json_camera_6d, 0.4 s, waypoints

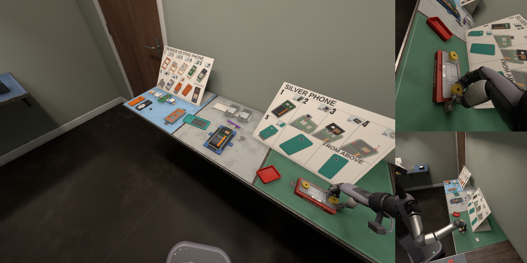R 497 249 513, 0 70 72, -18 -71 68, 16, tips 11 25 104, 18 55 105, 3 52 105, -11 48 103. Base. Camera 587, 0 -68 -73
{"arm": {"position": [0.497, 0.249, 0.513], "rotation": [-0.983, 0.134, -0.126, -0.184, -0.706, 0.684], "gripper": 0.016, "thumb": [0.011, 0.025, 0.104], "index": [0.018, 0.055, 0.105], "middle": [0.003, 0.052, 0.105], "ring": [-0.011, 0.048, 0.103]}, "base": [0.000, 0.000, 0.000]}

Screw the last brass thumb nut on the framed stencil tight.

{"arm": {"position": [0.496, 0.249, 0.513], "rotation": [-0.655, -0.553, 0.515, 0.756, -0.480, 0.446], "gripper": 0.001, "thumb": [0.016, 0.042, 0.098], "index": [0.017, 0.045, 0.102], "middle": [0.004, 0.046, 0.103], "ring": [-0.011, 0.048, 0.103]}, "base": [0.000, 0.000, 0.000]}
